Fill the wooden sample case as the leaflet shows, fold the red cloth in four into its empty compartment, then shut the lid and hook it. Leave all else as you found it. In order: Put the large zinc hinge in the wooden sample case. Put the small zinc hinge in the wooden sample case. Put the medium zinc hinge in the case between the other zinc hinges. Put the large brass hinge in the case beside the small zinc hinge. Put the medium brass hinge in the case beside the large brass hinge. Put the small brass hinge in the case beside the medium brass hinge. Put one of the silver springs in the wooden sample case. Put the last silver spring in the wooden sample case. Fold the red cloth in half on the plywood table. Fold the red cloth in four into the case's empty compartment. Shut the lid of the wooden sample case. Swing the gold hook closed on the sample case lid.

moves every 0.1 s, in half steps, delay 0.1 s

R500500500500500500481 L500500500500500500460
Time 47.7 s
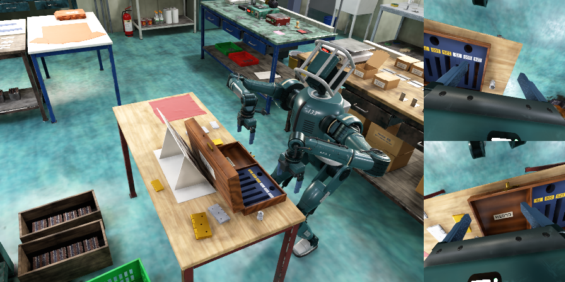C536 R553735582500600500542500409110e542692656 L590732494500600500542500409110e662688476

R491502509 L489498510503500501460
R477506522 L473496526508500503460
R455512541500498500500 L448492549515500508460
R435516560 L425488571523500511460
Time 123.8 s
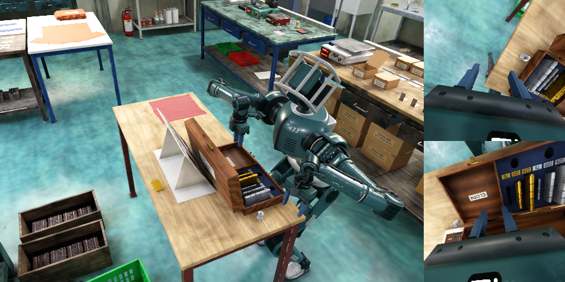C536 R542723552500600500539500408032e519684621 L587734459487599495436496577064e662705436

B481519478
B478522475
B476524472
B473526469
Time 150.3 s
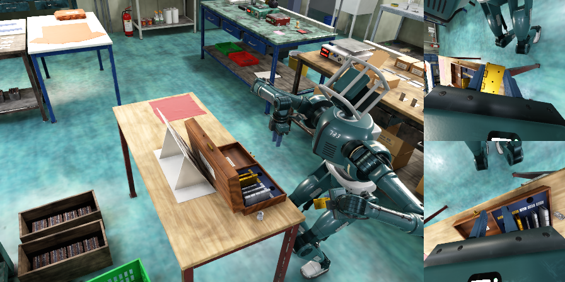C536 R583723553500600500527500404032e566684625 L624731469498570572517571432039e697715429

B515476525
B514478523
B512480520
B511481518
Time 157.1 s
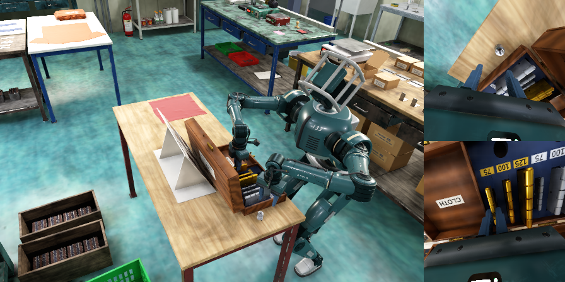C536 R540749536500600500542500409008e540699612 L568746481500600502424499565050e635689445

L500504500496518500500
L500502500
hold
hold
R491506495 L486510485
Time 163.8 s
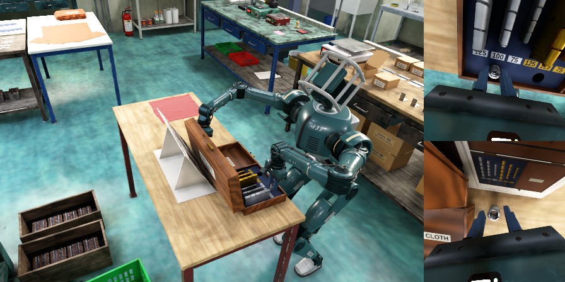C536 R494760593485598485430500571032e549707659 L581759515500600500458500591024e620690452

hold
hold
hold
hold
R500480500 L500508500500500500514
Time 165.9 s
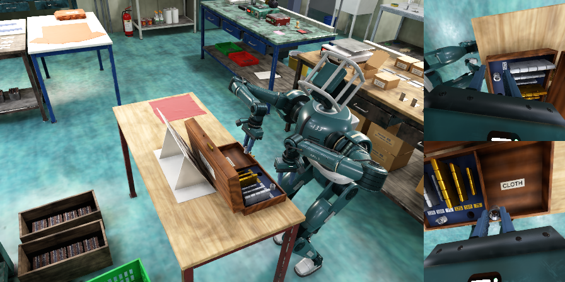C536 R557736553481598491454500589025e543686629 L590737497500600500403500477038e644679445

R571522417500506500500 L510496480500456500500e522502494
R550544443500504500500 L505498491500478500500e510500498
R528560467
R512562488497502499500
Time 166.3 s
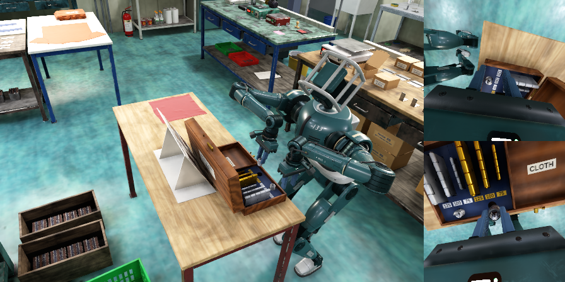C536 R569745540481598492457499590025e543687610 L591737494500600500410500457038e648679444

R504552498
R500530500
hold
R500500500
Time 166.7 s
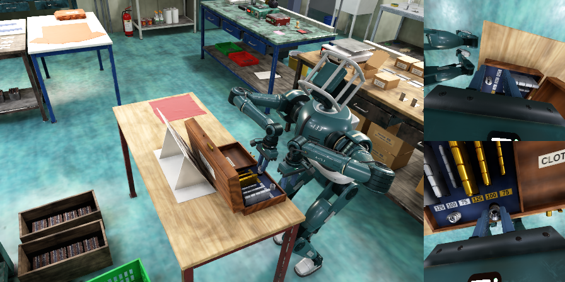C536 R569752540481598491458500591025e542691609 L591737494500600500409500458038e647679444

hold
R500500500
R496508497
R496516495
R496520497
R500522500
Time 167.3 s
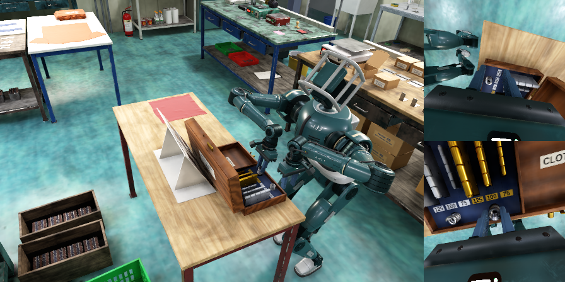C536 R569754539481598491458500591025e542692609 L591737494500600500409500458038e647679444

R500522500
R500520500
R500512500
hold
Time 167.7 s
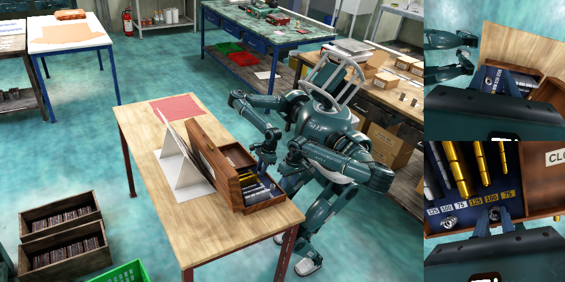C536 R569758539481598491458500591025e541694608 L591737494500600500409500458038e647679444

hold
R500502500500500500513
hold
hold
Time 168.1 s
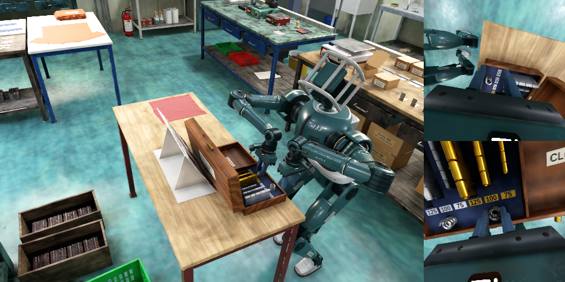C536 R569759539481598491458500591029e541694608 L591737494500600500409500458038e647679444

hold
hold
hold
R500490500 L495502509
R500472500 L488504526
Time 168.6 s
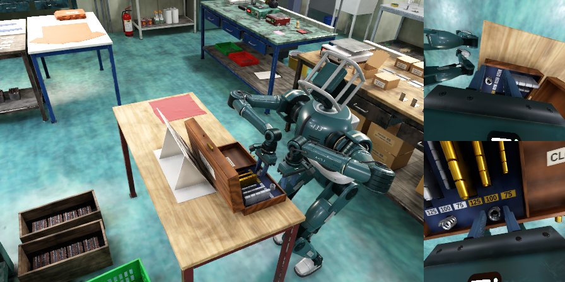C536 R569758539481598491458500591038e541694608 L591737495500600500409500458038e647678444

R499448503500498500500 L475506550
R496420506502496499500 L463510575502500499500
R485418529504482498500 L454512595e408470553
R467442566508460498500 L452512603e402472564
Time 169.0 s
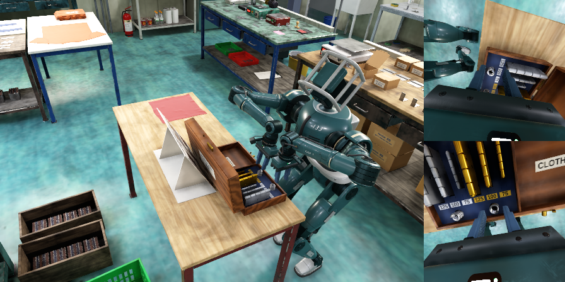C536 R568745540482598491455500589038e542689610 L585738507500600500409500458038e636676449

R455472597512444497500 L449512606501500502500e404480572
R450494608513438496500 L447514607503498501500e410488576
R449508611513434496500 L449514606e415494582
R447510612512432497500 L449512606503500501500e423500585
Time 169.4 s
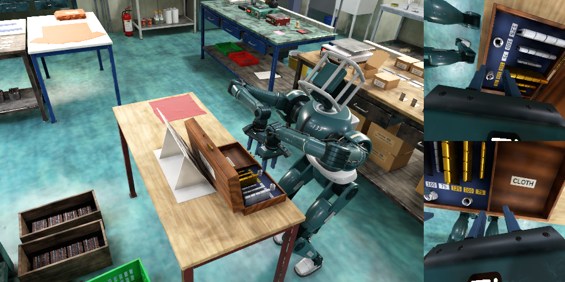C536 R557741564488599493420494559038e543691640 L573742532500600501410500457038e611671469

R447510612509432496500 L450512604504500503500e430506586
R449510611509432496500 L452512598e441510586
R449510611509430496500 L459510582e455512572
R447510612506430495500 L469508557e470510554
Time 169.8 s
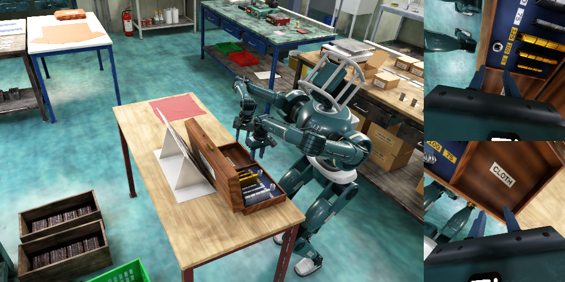C536 R546743588494600495401495512038e554699665 L563744553500600502410500457038e598673487

R447508607506432495500 L481504534
R451508606505436496500
R458506589505446496500
R469504566503458496500
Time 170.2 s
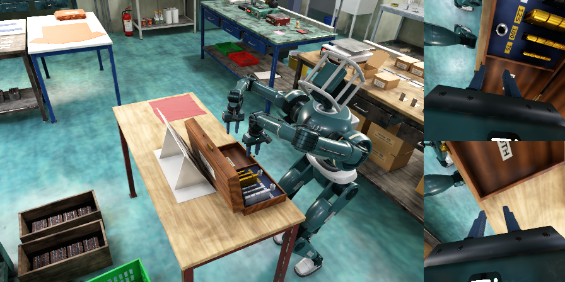C536 R535744610500600497406499467038e566703679 L561745557499600502410500457038e596673491

R481504535501474497500
R492502515
hold
hold
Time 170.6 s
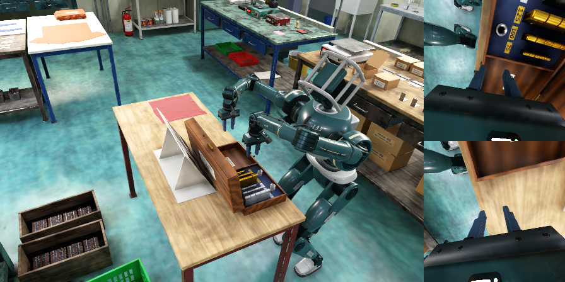C536 R533745615502600497410500457038e568704681 L561745557499600502410500457038e596673491

hold
hold
hold
L499500498
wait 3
R500494500 L500496500
R500482500e500478500 L500482500e500482500
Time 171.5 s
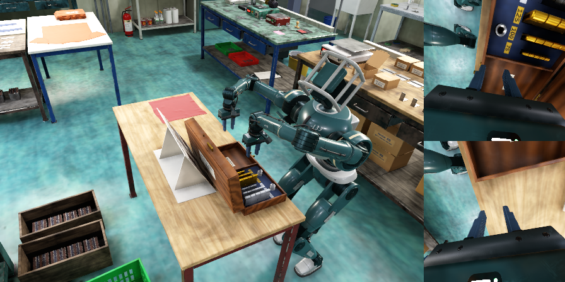C536 R533744615502600497410500457038e568704681 L561745557499600502410500457038e596673491

R500466500e500460500 L500464500e500464500
R500456500e500454500 L500454500e500454500
R500456500e500456500 L500456500e500456500
R500462500e500458500 L500464500e500460500
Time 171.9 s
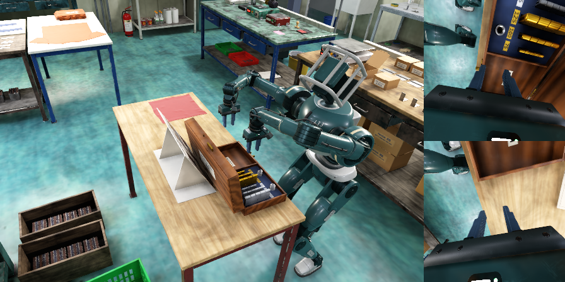C536 R533736615501600497410500457038e568695681 L560736557499600502410500457038e596665491

R500478500e500474500 L500478500e500474500
hold
hold
hold
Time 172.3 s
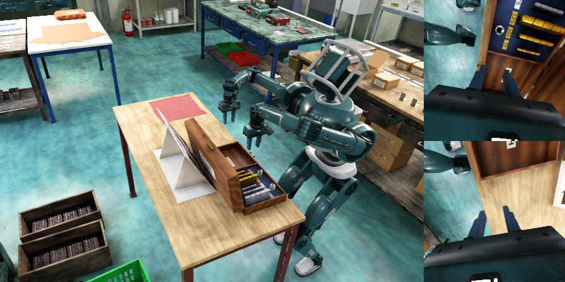C536 R533733615502600497410500457038e568692681 L560733557499600502410500457038e596661491

hold
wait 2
B500498500
B500496500
B500493500
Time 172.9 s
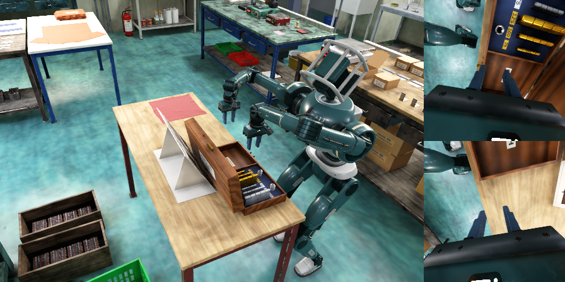C536 R533733615501600497410500457038e568692681 L560733557499600502410500457038e596661491

B500491500
B500489500
B500487500
B501484500
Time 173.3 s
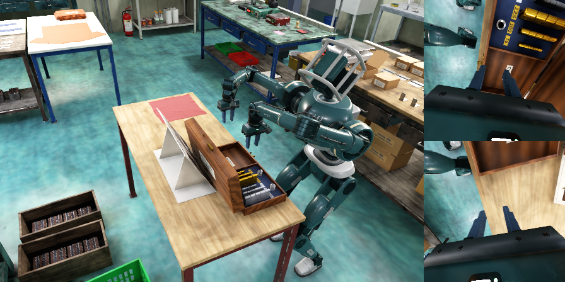C536 R531733619501600497410500457038e566692686 L559733561499600502410500457038e594661496

B501482500
B501480500
B500478501
B500476501
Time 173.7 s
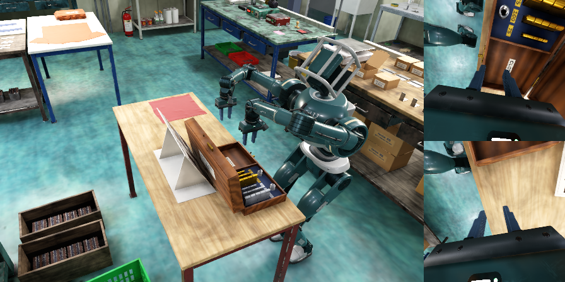C536 R528733626501600497410500457038e562692693 L555733568499600502410500457038e591661503

B500475500
B501473500
B501471500
B501469500
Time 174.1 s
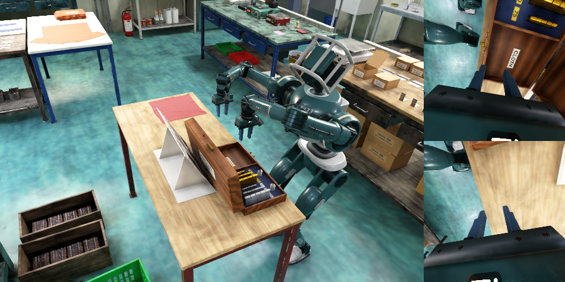C536 R523733636501600497410500457038e557692704 L551733578499600502410500457038e586661514

B501468500
B501467501
B501466501
B501464501
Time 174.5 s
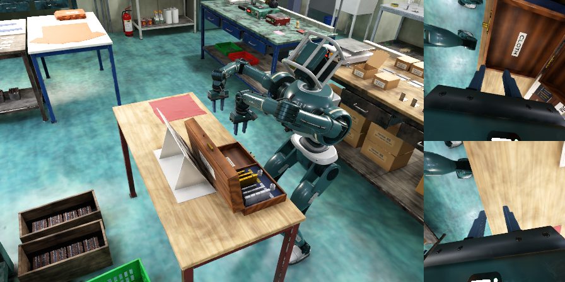C536 R517733648501600497410500456038e551692716 L545733591499600502410500457038e580661527

B501463500
B501462500
B501461500
B501461501
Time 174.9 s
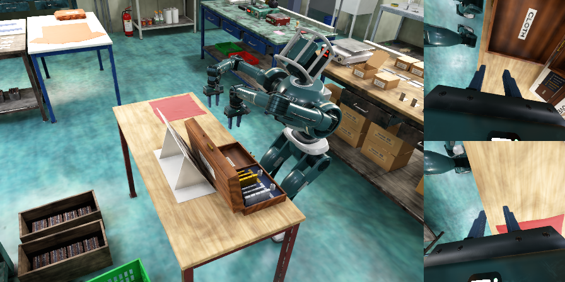C536 R511733663501600497410500456038e544692731 L538733605499600502410500456038e573661542

B501460501
B501460500
B501459500
B501459500
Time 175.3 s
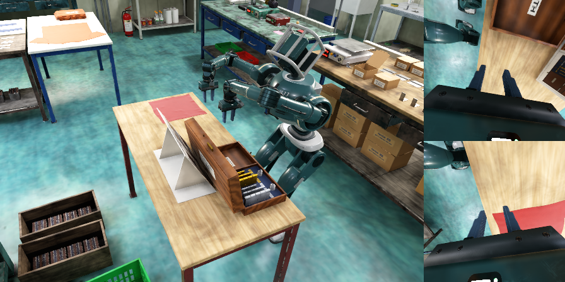C536 R503733679501600497410500456038e537692747 L531733621499600502410500456038e566661557

B501459501
B501459501
B501459501
B501460500
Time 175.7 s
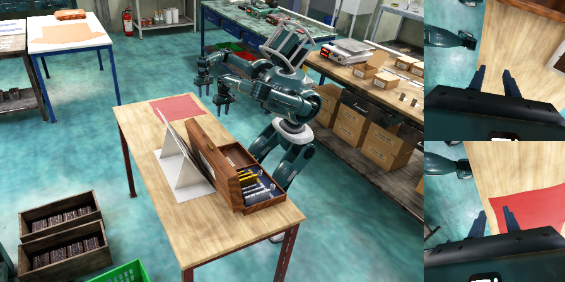C536 R496733694501600497410500456038e529692763 L524733637499600502410500456038e559661573

B501460500
B501460500
B501461501
B500462501
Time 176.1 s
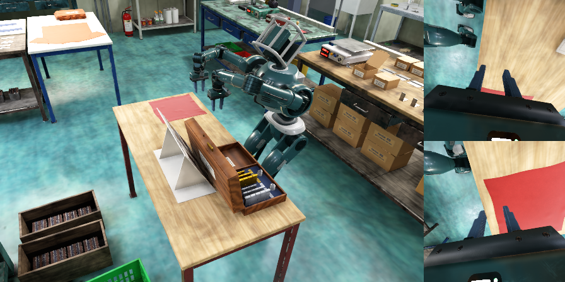C536 R488733710501600497410500456038e522692778 L516733652499600502410500456038e552661589

B500463500
B501464500
B501466500
B501467501
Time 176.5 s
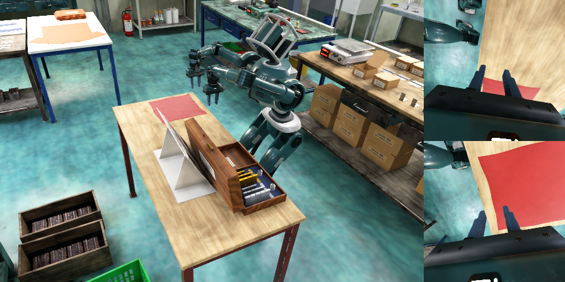C536 R482733724501600497410500456038e516692792 L510733667499600502410500456038e546661603

B501469500
B501470500
B501471500
B501473501
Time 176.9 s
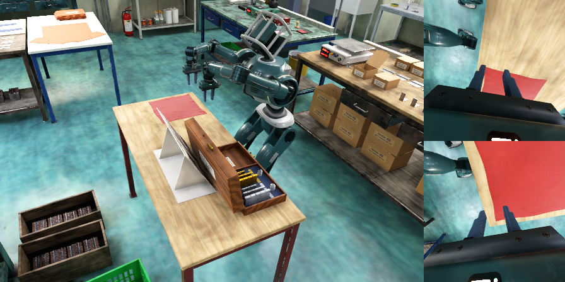C536 R476733736502600497410500456038e510692804 L504733679499600502410500456038e540661615

B500474501
B500476500
B500478500
B501481500
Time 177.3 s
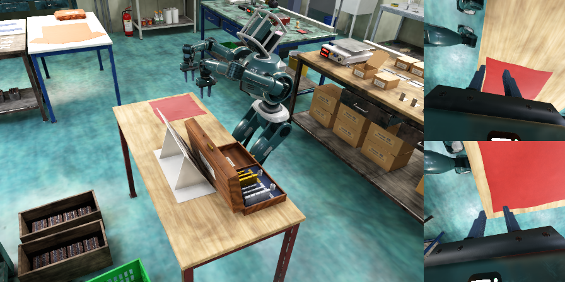C536 R472733746502600497410500456038e506692813 L500733689499600502410500456038e536661624

B501483500
B501485500
B500487500
B500489500
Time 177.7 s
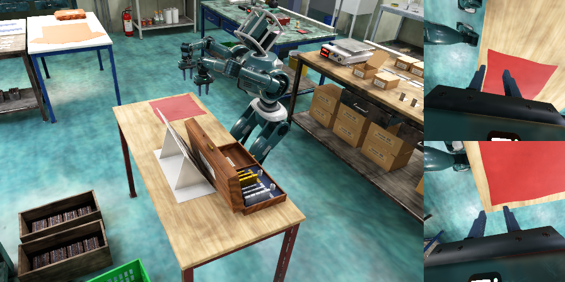C536 R468733752502600497410500456038e503692819 L497733695499600502410500456038e533661630

B500491500
B500493500
B500496500
hold
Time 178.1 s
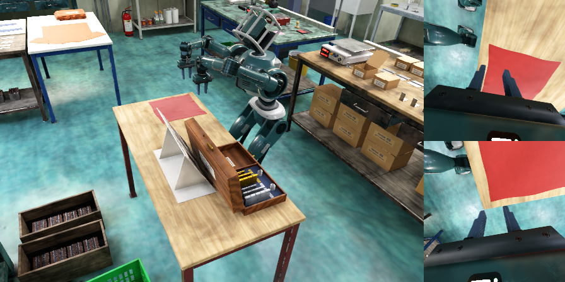C536 R467733756502600497410500456038e501692822 L495733698499600502410500456038e532661633

hold
R502520499 L502520499
R504544500 L504544500
R506574499 L509574500
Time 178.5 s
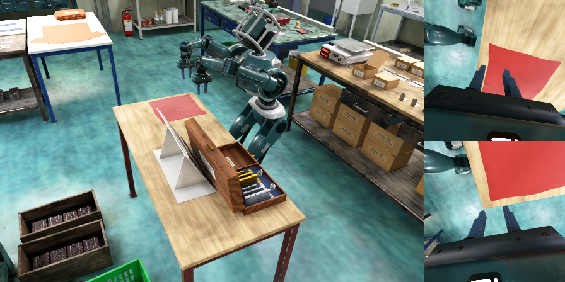C536 R467734755501600497410500456038e502692822 L495734698499600502410500456038e531662633

R508594498503500501500 L513596500e481536507
R508600498 L513602500e481538511
R507594497 L511594499499500498500e481540511
R504572498 L508572498
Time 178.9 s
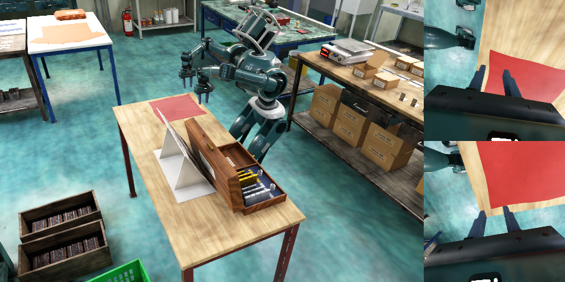C536 R469753755501600499410501456038e502696823 L498753698499600502410500456038e528669634

R503550501 L504550500
R503536501 L502538499
R500530500 L500530500
R499518498 L500518500
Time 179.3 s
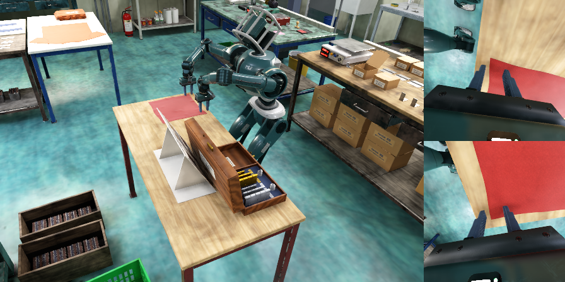C536 R469766755501600499410500456038e501699822 L499766698500600502410501456038e525677635

hold
R500506500500500500500
L500504500500502500500
hold
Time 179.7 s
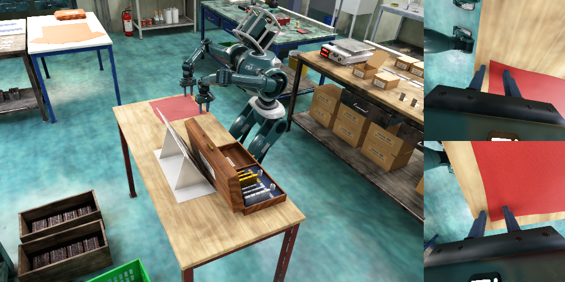C536 R469767755500600499410499456037e501699822 L499767698499600501410500456038e525677636

hold
L500506500
L500510500
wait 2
L500508500
R500506500501500497463 L500506500501500497462
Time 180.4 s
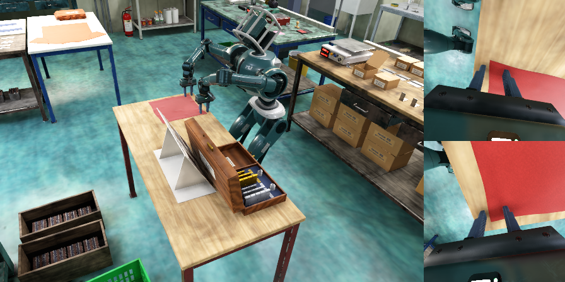C536 R469767755500600499410499456038e501699822 L499767698499600501410499456038e525677636

hold
hold
hold
hold
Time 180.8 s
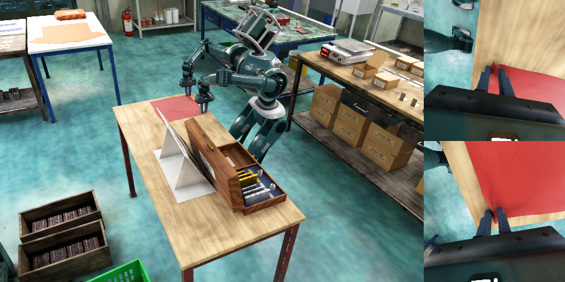C536 R469767755500600499410499456006e501699822 L498767698499600501410499456010e525677636

hold
hold
hold
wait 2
R504490503 L502490499
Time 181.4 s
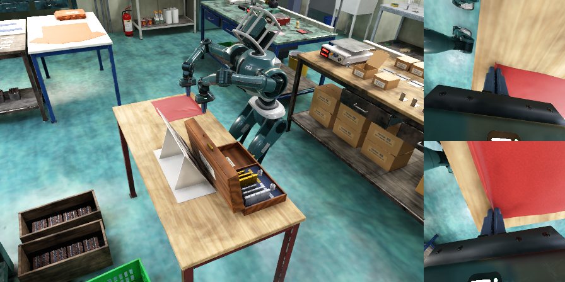C536 R469767755500600499410499456003e501699822 L498767698499600502410500456002e525677635

R506472504 L504472500
R508450503 L506450504e512464497
R512436506 L512436506
R514430507 L515430508
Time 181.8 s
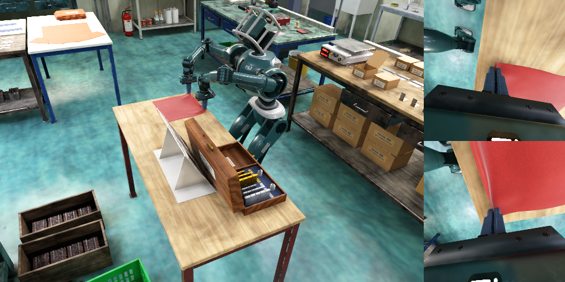C536 R471758756501600499410500456003e503697824 L500758699499600502410500456002e527671635

R515430508 L517430507
R515430508 L517430507
R515430508 L514430507
R514442507 L514442507e517466499
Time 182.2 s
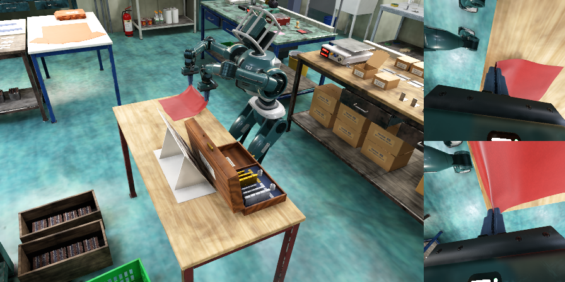C536 R474744757500600499410500456003e505695825 L503745700499600502410500456002e529666633

R511456504 L512456506
R505476502 L506476504
L500492500
hold
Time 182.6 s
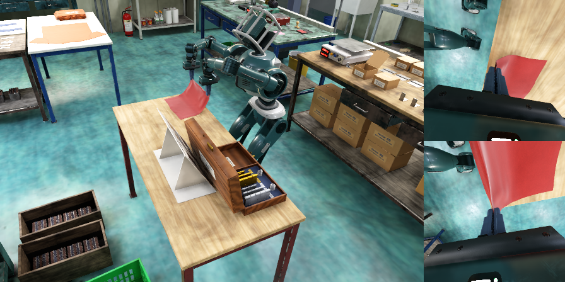C536 R476736758501600499410500456003e506694826 L505737701500600501410500456002e532660633

hold
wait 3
R480502492 L483502493
R461504483 L463506482
R442508472e460492468 L444508471
